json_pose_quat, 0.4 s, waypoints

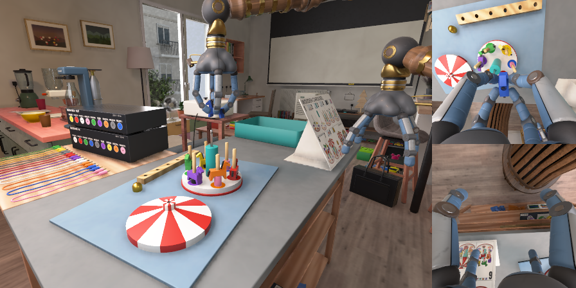R 407 10 130, 0 0 -100, 0 100 0, 195, tips 0 -110 179, 109 0 179, 0 109 179, -109 0 179. L 478 527 252, 0 0 -100, 99 10 0, 28, tips 0 24 178, 26 -2 178, 2 -24 178, -25 1 178. Base. Camera -259 548 346, 96 -3 -28, -3 -100 0
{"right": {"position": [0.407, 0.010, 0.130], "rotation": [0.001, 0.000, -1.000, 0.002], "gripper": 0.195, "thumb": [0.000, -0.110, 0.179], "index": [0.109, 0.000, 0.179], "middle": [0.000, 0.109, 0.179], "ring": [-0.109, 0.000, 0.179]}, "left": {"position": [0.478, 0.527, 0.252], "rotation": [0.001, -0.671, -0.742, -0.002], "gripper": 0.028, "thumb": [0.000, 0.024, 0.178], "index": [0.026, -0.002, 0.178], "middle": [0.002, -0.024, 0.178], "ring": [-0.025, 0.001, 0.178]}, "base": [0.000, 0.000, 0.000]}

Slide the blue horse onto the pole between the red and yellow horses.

{"right": {"rotation": [0.000, 0.000, -1.000, 0.001]}, "left": {"position": [0.503, 0.488, 0.186], "rotation": [-0.001, -0.714, -0.700, 0.001], "gripper": 0.013, "thumb": [0.000, 0.018, 0.176], "index": [0.018, 0.005, 0.175], "middle": [-0.003, -0.017, 0.175], "ring": [-0.019, -0.004, 0.175]}}
